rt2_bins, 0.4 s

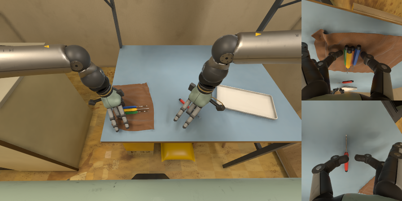R 444 -198 41, -4 4 -100, -69 72 6, 13, tips 0 -16 129, 23 100 132, 0 14 130, -23 103 129. L 463 129 21, 3 -26 -96, 99 12 0, 45, tips 0 32 145, 23 -102 129, 0 -30 147, -23 -99 132. Base. Camera 127 -1 575, 57 -1 -82, -1 -100 0

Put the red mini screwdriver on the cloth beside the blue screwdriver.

0 127 112 114 128 128 107 229 128 128 128 128 128 128 128 128 128 128 128 128 128 128 128 128 128 128 163 128 128 128 128 128 128 128 128 128 128 128 128 128 128 128
